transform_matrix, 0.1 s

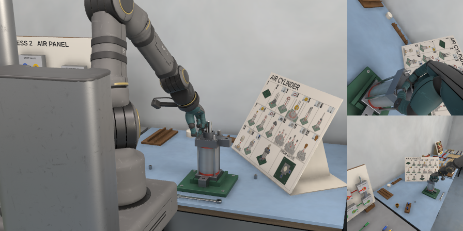R 478 -56 953, -2 -17 -99, 99 -14 0, 0, tips 16 30 91, 15 47 94, 6 38 52. Base. Camera -850 -480 1414, 90 34 -27, 35 -94 -2
matrix: 0.138 0.990 -0.022 0.478 0.976 -0.140 -0.168 -0.056 -0.169 0.002 -0.986 0.953; gripper: 0.000; thumb: 0.016 0.030 0.091; index: 0.015 0.047 0.094; middle: 0.006 0.038 0.052
base: 0.000 0.000 0.000

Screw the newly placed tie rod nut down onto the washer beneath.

matrix: 0.161 0.986 -0.028 0.478 0.972 -0.164 -0.170 -0.056 -0.172 0.000 -0.985 0.950; thumb: 0.019 0.054 0.071; index: 0.022 0.022 0.068; middle: 0.006 0.037 0.053
